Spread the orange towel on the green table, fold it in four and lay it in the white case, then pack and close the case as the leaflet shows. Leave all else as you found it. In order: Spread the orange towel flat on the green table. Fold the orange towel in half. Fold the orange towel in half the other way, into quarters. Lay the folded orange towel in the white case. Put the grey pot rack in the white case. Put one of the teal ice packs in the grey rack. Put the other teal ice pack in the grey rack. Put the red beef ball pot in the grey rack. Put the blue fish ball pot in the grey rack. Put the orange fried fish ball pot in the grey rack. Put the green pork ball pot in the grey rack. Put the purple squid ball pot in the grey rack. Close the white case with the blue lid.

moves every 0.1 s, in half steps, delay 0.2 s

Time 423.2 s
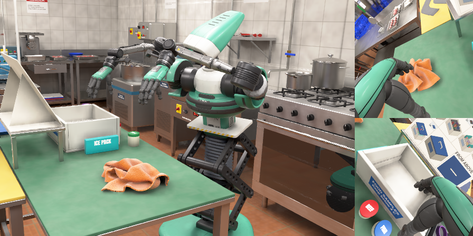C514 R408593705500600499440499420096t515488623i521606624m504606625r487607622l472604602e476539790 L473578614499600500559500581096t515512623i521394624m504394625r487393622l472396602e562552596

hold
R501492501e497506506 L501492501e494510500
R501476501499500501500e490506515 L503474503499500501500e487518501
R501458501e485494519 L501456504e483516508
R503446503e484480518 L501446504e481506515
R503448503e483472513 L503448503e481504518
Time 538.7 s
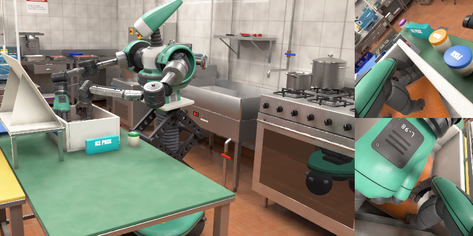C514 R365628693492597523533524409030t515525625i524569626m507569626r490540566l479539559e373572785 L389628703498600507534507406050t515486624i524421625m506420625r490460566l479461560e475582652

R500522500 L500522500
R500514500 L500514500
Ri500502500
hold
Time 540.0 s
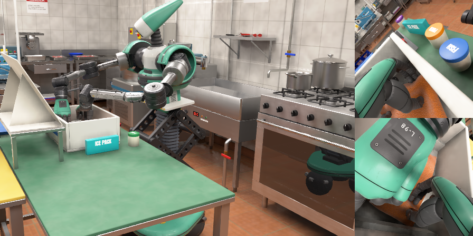C514 R366632691492597522533523409015t515531625i523561625m506561626r490540566l479539559e374574784 L389632701498600506534506406037t515480624i524428625m506428626r490460566l479461560e476583652

R500506497t501503499i500495500m500494499 L503506492t500496500i500505500m500506500
Ri500495500m500494500 L503506492t500496500i500505500m500506500
R500506500i500494500m500495500 L503506492t500496500i500505500m500506499
Ri500498499m500495500 L503506492t500496500i500506500m500506499
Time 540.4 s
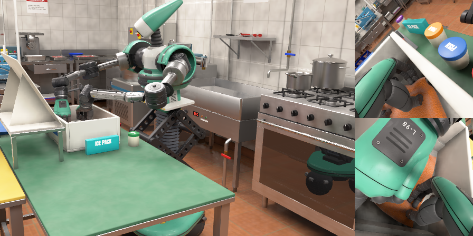C514 R366632690492597522533524409012t514529625i524558626m507554625r490540566l479539559e375574783 L390632700498600506534507406028t515476624i524433625m506434626r490460566l479461560e476583652

Ri500497499 L503506494t500496500i500506500m500506499
Rt501518495i498491497m499494497r500500498l500500499 L502508496t500496500i500506499m500506499
Rt503530489i497485494m498490493r500500497l500500497 Lt500496500i499507499m500506499
Rt505538483i495480491m498486490 Lt500495500i499507499m500501499
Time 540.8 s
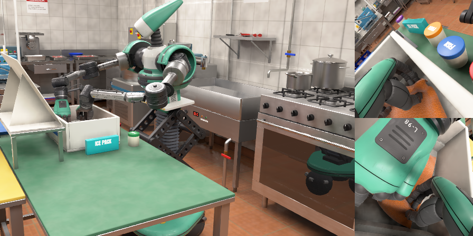C514 R366632690492597522533524409009t515529625i524557626m507549626r490540566l479539559e375574782 L390632699497600506534507406019t515472624i524439626m506437626r490460566l479461560e477583652

Ri496484493r500500497l501500497 Lt500499500
Rt504532485r500500497 Li500507499
Rr500500497l501501498 Lt501486496i498507497m500508497r500500499l500500499
Rt503532485i496484493m499485491r500500497l500500498 Lt502474491i497513495m499514495r500500497l500500497
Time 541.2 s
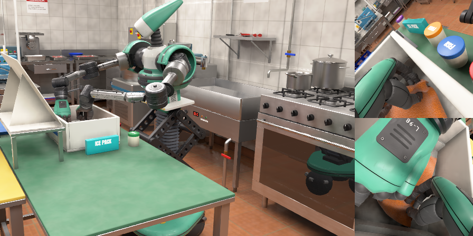C514 R366632690492597522533524409000t516536624i525552625m506549625r490540563l479539556e375574782 L390632699497600506534507406017t515472625i524442626m506437626r490460566l479461560e477583652

Rr500500497l500500498 Lt504464485i496517492m499518492l501500497
Rl500500498 Lt504468486r500500497
Ri497483492m499484491r500501497l500501498 L501506499t504469486r500500497l501499498
R500500500t504533485 L503502497t503469486l501500498
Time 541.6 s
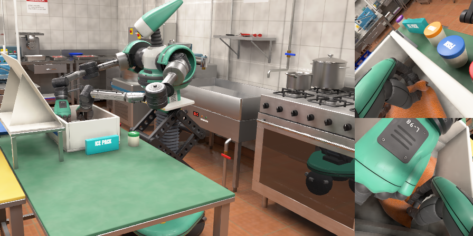C514 R366632690492597523533524409000t515536624i522552625m505549625r491540559l479539553e375574782 L390632699497600506534507406010t516467624i524443626m506441625r490460563l479461557e477583652

R500490500l500501499 L503492497t503468486i496518493m499516493r500500497l500500498
R500472500t502533484m498484490r499501499l500501499 L501474499500498500500m499517492r500500497l500500498
R500448500497498500500t502533484i493484493 L500450500i495518492l500500498
R499428499496496498500r499501499l500501499 L497430503500496500500t502467485i494518492m499517492r500499497l500499498
